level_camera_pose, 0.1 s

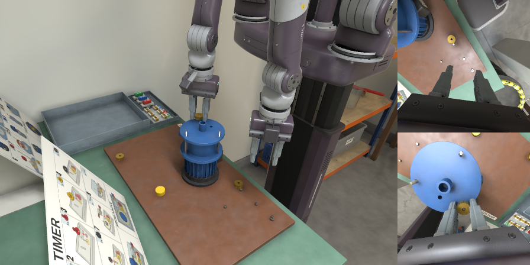R 16 438 723, 0 100 0, -97 0 25, 27. L 182 464 566, -1 100 0, 98 1 -18, 44. Base. Camera 639, 2 57 82, 100 -3 0
R504609431500600500403500525027 L545616391499600500598501482044 B500500500

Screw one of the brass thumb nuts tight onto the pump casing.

R504609431500600500402500481039
